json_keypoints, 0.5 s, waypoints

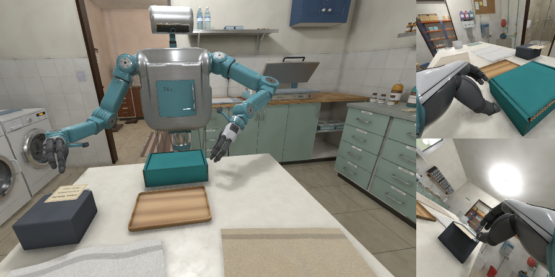R 602 -343 117, 75 36 -56, 50 24 83, 18, tips 15 31 124, 21 63 125, 4 63 126. L 525 133 81, 5 -60 -80, -98 13 -16, 66, tips 15 -7 124, 21 -87 125, 4 -87 125. Base. Camera 1154 36 384, -93 11 -35, 13 99 -2
{"right": {"points": [512.4, -385.7, 184.3, 592.9, -347.6, 101.6, 611.8, -338.5, 132.9], "thumb": [14.9, 30.7, 124.1], "index": [21.4, 63.3, 125.1], "middle": [4.1, 63.3, 125.5]}, "left": {"points": [518.2, 205.8, 176.5, 482.7, 138.9, 74.0, 566.5, 128.0, 87.9], "thumb": [14.8, -6.6, 124.3], "index": [21.1, -87.2, 125.3], "middle": [3.8, -87.2, 125.0]}, "base": [0.0, 0.0, 0.000]}

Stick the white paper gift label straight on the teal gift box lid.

{"right": {"points": [529.3, -378.0, 149.4, 609.7, -340.1, 66.6, 628.6, -331.0, 97.7], "thumb": [14.8, 30.6, 124.3], "index": [21.1, 63.6, 125.5], "middle": [4.1, 63.6, 125.3]}, "left": {"points": [524.0, 184.7, 224.7, 491.0, 121.6, 119.0, 571.2, 100.4, 141.6], "thumb": [15.1, -6.4, 124.6], "index": [20.7, -87.9, 125.7], "middle": [3.8, -87.4, 125.5]}, "base": [0.0, 0.2, 0.000]}
